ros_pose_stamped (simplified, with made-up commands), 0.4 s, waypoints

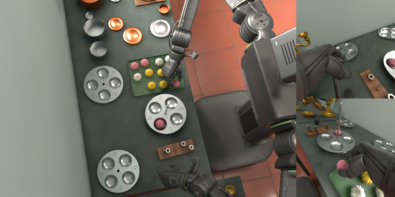R 350 -155 51, -23 42 -88, 88 47 0, 16, tips 12 18 105, 12 58 106, 5 37 58, -8 34 52, -18 33 47. L 469 186 132, 0 -47 -88, -100 1 0, 17, tips 13 -19 104, 13 -60 105, 5 -37 62, -8 -34 55, -18 -33 50. Base. Camera 553 270 1402, -5 -27 -96, -98 20 0
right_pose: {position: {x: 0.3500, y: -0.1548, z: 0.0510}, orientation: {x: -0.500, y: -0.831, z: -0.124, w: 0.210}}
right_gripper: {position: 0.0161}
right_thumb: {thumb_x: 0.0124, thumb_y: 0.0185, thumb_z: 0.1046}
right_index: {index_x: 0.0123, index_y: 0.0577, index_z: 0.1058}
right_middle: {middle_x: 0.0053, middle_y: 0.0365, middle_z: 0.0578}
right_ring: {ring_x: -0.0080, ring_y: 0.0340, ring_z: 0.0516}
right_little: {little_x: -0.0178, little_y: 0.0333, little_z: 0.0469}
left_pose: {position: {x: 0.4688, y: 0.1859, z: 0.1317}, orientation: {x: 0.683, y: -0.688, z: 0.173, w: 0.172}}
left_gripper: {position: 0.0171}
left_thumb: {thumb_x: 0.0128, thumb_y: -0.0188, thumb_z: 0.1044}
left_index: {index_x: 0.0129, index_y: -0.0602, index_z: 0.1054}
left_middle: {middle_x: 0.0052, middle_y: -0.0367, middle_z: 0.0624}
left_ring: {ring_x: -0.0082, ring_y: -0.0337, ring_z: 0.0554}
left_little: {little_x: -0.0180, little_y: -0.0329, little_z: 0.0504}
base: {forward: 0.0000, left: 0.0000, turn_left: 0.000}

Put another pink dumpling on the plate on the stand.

right_pose: {position: {x: 0.3844, y: -0.0777, z: 0.0740}, orientation: {x: -0.557, y: -0.795, z: -0.138, w: 0.199}}
right_gripper: {position: 0.0011}
right_thumb: {thumb_x: 0.0133, thumb_y: 0.0232, thumb_z: 0.1036}
right_index: {index_x: 0.0129, index_y: 0.0523, index_z: 0.1048}
right_middle: {middle_x: 0.0053, middle_y: 0.0365, middle_z: 0.0573}
right_ring: {ring_x: -0.0080, ring_y: 0.0340, ring_z: 0.0513}
right_little: {little_x: -0.0175, little_y: 0.0337, little_z: 0.0468}
left_pose: {position: {x: 0.4696, y: 0.1867, z: 0.1310}, orientation: {x: 0.683, y: -0.688, z: 0.173, w: 0.173}}
left_thumb: {thumb_x: 0.0127, thumb_y: -0.0187, thumb_z: 0.1044}
left_index: {index_x: 0.0128, index_y: -0.0602, index_z: 0.1054}
left_middle: {middle_x: 0.0051, middle_y: -0.0369, middle_z: 0.0629}
left_ring: {ring_x: -0.0078, ring_y: -0.0338, ring_z: 0.0552}
left_little: {little_x: -0.0177, little_y: -0.0329, little_z: 0.0506}
base: {forward: 0.0000, left: -0.0001, turn_left: 0.000}
